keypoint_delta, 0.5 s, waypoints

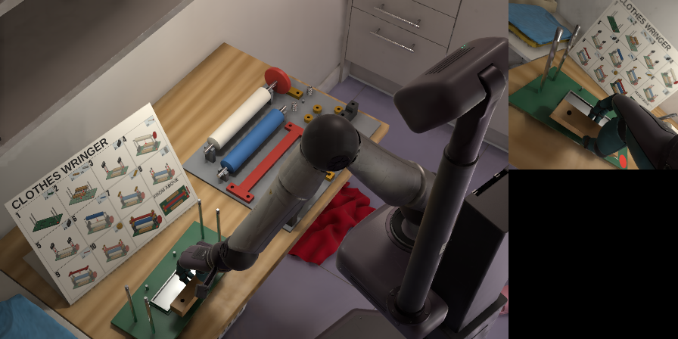R -132 1467 842, 0 100 0, -84 0 54, 28, tips 15 24 125, 24 67 125, 6 67 125, -10 43 56, -22 41 51. Base. Camera 1534, 0 78 63, 100 0 0

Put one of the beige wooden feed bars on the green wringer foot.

R500509501487499510512499493t502521494i499489497m500490496r500500500l500500500 B500500500
